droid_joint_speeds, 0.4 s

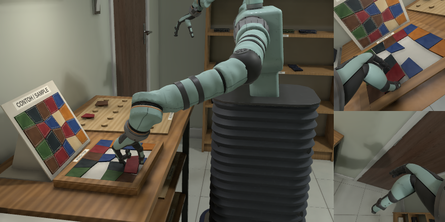R joints 31 141 -25 139 102 -51 91, 360 -375 275, 0 0 -100, 91 -42 0, 81, tips 13 -10 103, 18 89 104, 3 90 105. L joints 0 82 -7 59 141 -74 -14, 355 633 42, -19 -33 -92, -98 2 20, 22, tips 13 -15 104, 13 -63 106, 5 -37 54. Torso joints 251. Base. Camera 88 1537 486, 18 -94 -30, -98 -18 0

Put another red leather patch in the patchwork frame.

[0.01, 0.01, 0.00, 0.00, 0.01, 0.00, -0.01, 0.00, 0.000, 0.000, 0.000, 0.000, 0.000, 0.000, 0.000, 0.000, 0.000, -0.19, -0.18, 0.38, -0.01, 0.02, 0.01, -0.21, 0.91, 0.000, 0.000, 0.000, 0.000, 0.000, 0.000, 0.000, 0.000, 0.000, -0.002, 0.000, 0.000, 0.000]
